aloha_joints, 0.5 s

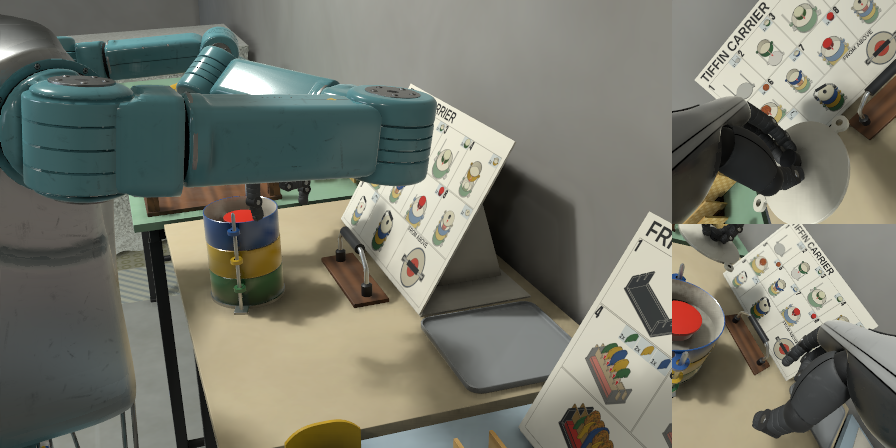R joints 90 19 -87 123 46 -101 97, 435 -15 206, 1 1 -100, 100 2 1, 44, tips 15 6 124, 15 87 125, 6 44 74. L joints 82 44 -73 80 73 -56 7, 636 240 176, 1 1 -100, -88 47 0, 16, tips 15 -30 124, 22 -62 125, 4 -60 125. Torso joints 277. Base. Camera -181 -893 614, 58 72 -38, 77 -64 -4
[1.426, 0.771, -1.277, 1.391, 1.268, -0.972, 0.118, 0.16, 0.015, -0.030, 0.124, 0.022, -0.062, 0.125, 0.004, -0.060, 0.125, 1.567, 0.329, -1.518, 2.139, 0.799, -1.757, 1.695, 0.46, 0.015, 0.006, 0.124, 0.015, 0.087, 0.125, 0.006, 0.044, 0.074, 0.277, 0.000, 0.000, 0.000]

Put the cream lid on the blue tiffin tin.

[1.441, 0.905, -1.254, 1.848, 1.291, -1.077, 0.231, 0.01, 0.017, -0.045, 0.120, 0.021, -0.052, 0.122, 0.004, -0.056, 0.123, 1.555, 0.500, -1.521, 2.281, 0.799, -1.750, 1.683, 0.46, 0.015, 0.006, 0.124, 0.015, 0.087, 0.125, 0.006, 0.044, 0.074, 0.278, 0.000, 0.000, 0.000]
